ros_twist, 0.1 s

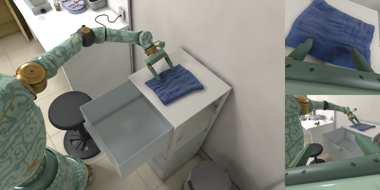R 449 -51 1057, -34 94 -8, 91 35 22, 110. L 514 662 911, 73 -30 -61, -38 -92 -1, 99. Camera 716 -85 1738, -24 55 -80, 91 41 0

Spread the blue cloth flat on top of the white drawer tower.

right_twist: {linear: {x: 0.000, y: 0.000, z: 0.000}, angular: {x: 0.00, y: 0.00, z: 0.00}}
right_gripper: {position: 0.110}
left_twist: {linear: {x: 0.005, y: 0.004, z: -0.047}, angular: {x: 0.00, y: 0.00, z: 0.00}}
left_gripper: {position: 0.099}
